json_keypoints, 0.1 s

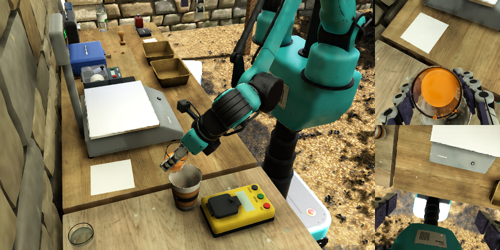R 476 48 437, 0 0 -100, 0 -100 0, 116. L 624 342 158, 38 -45 -81, -77 -64 0, 56. Camera 780 935 717, -25 -76 -59, -95 31 0
{"right": {"points": [476.4, 48.3, 557.2, 476.2, 116.0, 437.0, 476.2, -20.0, 437.4]}, "left": {"points": [578.2, 395.6, 255.5, 594.3, 317.5, 158.1, 652.9, 366.5, 158.3]}}

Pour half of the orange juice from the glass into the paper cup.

{"right": {"points": [476.1, 47.6, 557.3, 476.0, 115.5, 437.2, 476.0, -20.5, 437.4]}, "left": {"points": [577.9, 395.5, 256.1, 597.4, 320.1, 158.8, 649.3, 363.6, 159.0]}}
